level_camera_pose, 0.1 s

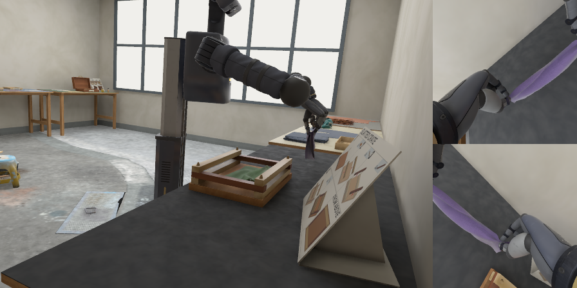R 408 170 1301, -7 100 3, 96 7 -26, 0, tips 15 37 123, 17 53 124, 7 45 63, -10 43 56, -22 41 51. L 491 170 1505, -7 100 2, -87 -8 49, 0, tips 16 -41 123, 16 -55 125, 7 -45 62, -11 -43 56, -22 -42 51. Base. Camera 1160, 1 19 98, 100 -8 0
R602543575493600503596507474000t500500500i500500500m500500500r500500500l500500500 L623543626493600502413492549000t500500500i500500500m500500500r500500500l500500500 B500500500

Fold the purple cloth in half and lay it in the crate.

R593544580490599503597510477000t502516494i502487495 L612544631490599503412490546000t501487495i503516493m500500501
